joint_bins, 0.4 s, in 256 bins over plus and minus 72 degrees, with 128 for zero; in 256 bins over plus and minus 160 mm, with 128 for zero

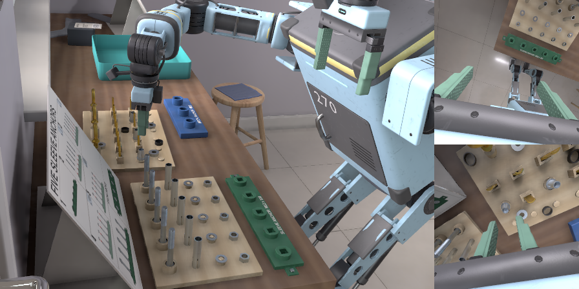R joints 127 36 -98 90 -86 86 -101, 566 -194 112, 0 -1 -100, -42 -91 1, 32. L joints 25 137 40 108 144 -96 41, 368 278 419, 0 0 -100, 0 -100 0, 110. Torso joints 346. Base. Camera 907 907 689, -40 -79 -47, -91 41 9

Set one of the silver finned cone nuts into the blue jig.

122 127 127 124 125 123 126 74 128 128 128 128 128 128 128 255 128 128 128 128
